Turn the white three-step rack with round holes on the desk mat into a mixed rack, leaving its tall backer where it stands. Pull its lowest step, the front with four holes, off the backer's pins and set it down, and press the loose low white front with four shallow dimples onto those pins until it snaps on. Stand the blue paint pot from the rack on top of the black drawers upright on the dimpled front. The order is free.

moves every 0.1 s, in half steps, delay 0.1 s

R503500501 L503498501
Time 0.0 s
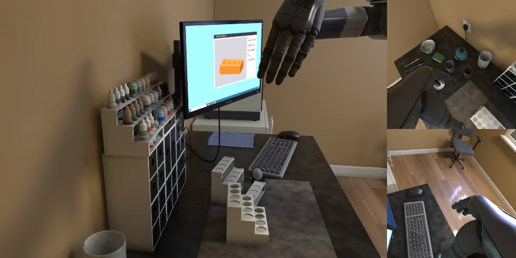C516 R595512569477597509589517543096t515488623i521606624m504606625r487607622l472604602e570495486 L538512404483590541542469585096t515512623i521394624m504394625r487393622l472396602e578487338

Lt507496501i500497499m500499500
Lt537474501i501491496m500491499r500496499
Lt558443487i503475486m500478495r499487495l497496497
Lt550418467i505470479m500461483r497472485l494491493
Lt510412453i505470475m500465479r496469480l490484486
Lt485438464i503484485r496479484l491484485
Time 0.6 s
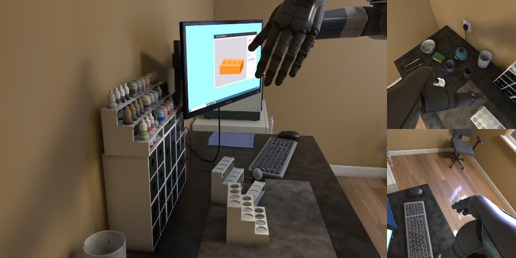C516 R595512569477597509589517543096t515488623i521606624m504606625r487607622l472604602e570495486 L538512404483590541542469585074t574460612i524373613m504370620r486379616l470394601e578487338

Li501495495m501491491l494492492
Lt489491495i499502502m500498499
Lt495506506i493527521m499519514r500511509l499501501
Lt492521512i490559528m499574520r503553521l502523512
Lt483535511i492580520m501602486r506591498l510562506
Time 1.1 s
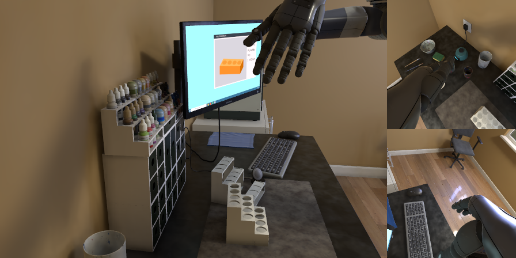C516 R595512569477597509589517543096t515488623i521606624m504606625r487607622l472604602e570495486 L538512404483590541542469585026t558400578i524365607m504352607r482360602l461383592e578487338

Lt471543500i497562506m503581456r507585458l515575477
Lt474535494m502536457r505547450l512551457
Lt482522494i501510498l508518466
Lt492510496i500503499m501502493r500501492
Lt496503497m500500495r500500495l501500495
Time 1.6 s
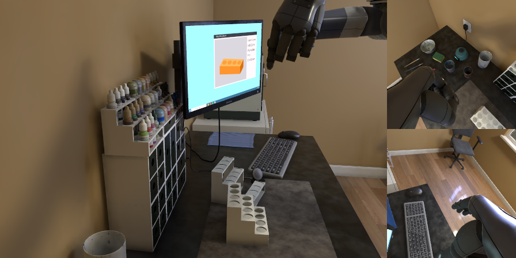C516 R595512569477597509589517543096t515488623i521606624m504606625r487607622l472604602e570495486 L538512404483590541542469585000t526450583i517446626m506456579r490460571l477461565e578487338

Rm500498500 Lt497503499i500505499l500499496
Ri498500500m500481499r500489501l500498501 Li500503499r500500497
Ri496500500m500456485r500458494l502476507
Ri495500500m502445462r502437467l506446496 Li500502499
Rm502459456r503449447l507439468 Li500501500
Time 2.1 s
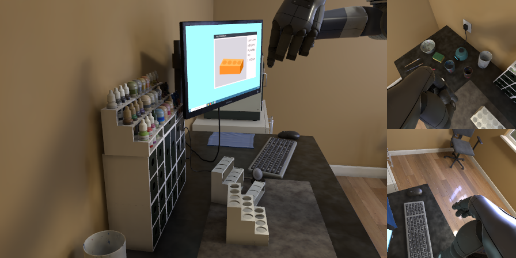C516 R595512569477597509589517543092t515488623i519606624m504584623r487590622l472598605e570495486 L538512404483590541542469585000t521455581i517451625m506456574r490460566l478461560e578487338

Ri498500500m502482469r502477457l505461455
Rl501489465
Rm500499494r500500496l500501484
Rt500501500i500499500m500500495r500500495
R498508486504486498500t500509501i500491501l501500497 L503508505497508503500e506498493
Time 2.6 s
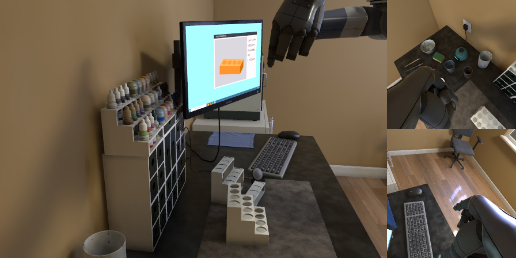C516 R595512569477597509589517543072t515488623i516605624m506543578r490540571l478539563e570495486 L538512404483590541542469585000t521455581i517452625m506456574r490460566l478461560e578487338

R489522461509464496500 L501522511495520509500e516492488
R481534440515446493500t500508501i500492501 L498532514494532511500e526486481
R475540428518436492500t500506501i500494501l500500499 L497536517493538514500e528488480
R474542426518434492500t500514501i500485501m500500498r500501498l500500498 L499540518494540516500e524510485
R475542428518432492500t500505501i500495501m500500499r500501499l500500499 L499542522494540516500e517530485
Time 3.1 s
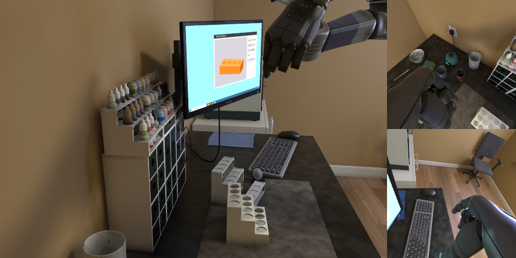C516 R591519558478597510567508574056t515498624i516594625m506544574r490540566l479539560e578506465 L537519407485590540562477575000t521455581i517452625m506456574r490460566l478461560e583484334

R475542428518432492500t500498499i500504499m500500501 L498542525493540514500
R475544428518432492500r500500501l500500501 L498540523492540515500
R475544428518432492500 L498540523492540517500
R477544427518432492500e643578467 L498540523494540516500e522550490
R477544427516432492500e644572488 L498540523494540516500e524546489
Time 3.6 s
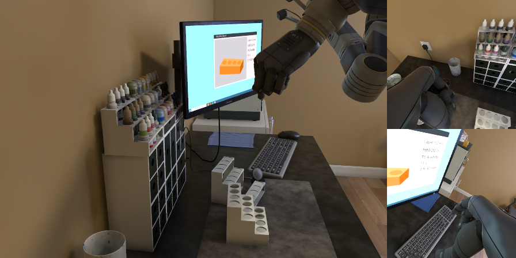C516 R583531537479597514507488599053t515500624i516594625m506544575r490540566l478539559e610529443 L536531412488591539588492547000t521455581i517452625m506456574r490460566l478461560e588494330

R475544428515432491500e642572511 L498542523492540517500e526536490
R473542429518432492500e636566536 L498542523492540517500e524530491
R473540429518432492500e623556551 L498542523493540514500e524526491
R471536428512432492500e589540549 L497540521493538514500e522522494
R464532428505432496500e547490498 L497540521492538517500e517516494
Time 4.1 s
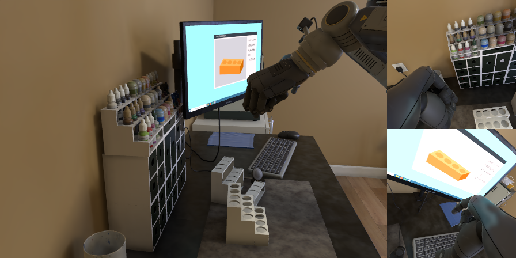C516 R575543517477596517445473579054t515500624i516594625m506544575r490540566l478539560e649548448 L535543418490592538599507509000t521455581i517452625m506456574r490460566l478461560e594503328

R457530427497432497500e508472470 L495540522494538516500
R450526426491432500500e471502498 L496540520493538514500
R446522426487430501500e446532532 L497540521493540514500
R447522428485428500500e431538541 L496542524494540516500
R454526429489430501500 L496542524492540517500
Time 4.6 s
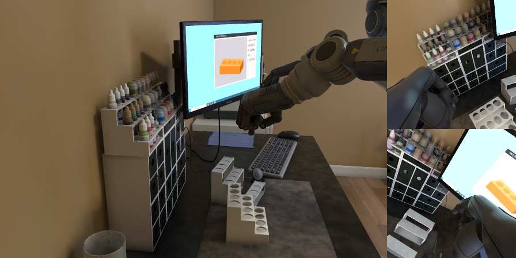C516 R562551495474597498407476529054t515500624i516594625m506544575r490540566l478539560e649550451 L533555424490593535594521471000t521455581i517452625m506456574r490460566l478461560e596505327

R464536428499430503500 L498540523492540515500
R481548425510432507500 L499538521493540514500
R495560423520436510500 L499540521494540516500
R506568422526438514500e551522547 L499540522494538516500
R511572424529438515500e543504513 L499540522492538515500
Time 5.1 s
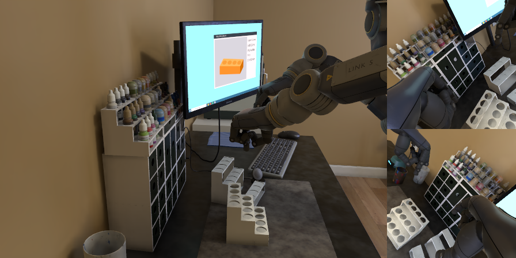C516 R554563475478597487410475465054t515500624i516594625m506544575r490540566l478539560e646560464 L532567430489594533571530437000t521455581i517452625m506456574r490460566l478461560e587497331

R512574426532438516500e528478465 L499540522492540515500
R512574426532438516500e515460433 L499542522493540514500
R514574425532438516500e507462439 L499548522494532511500
R515574427532438516500e503476463 L500556524497518508500
R511580438529442515500e494486478 L504558527499508503500
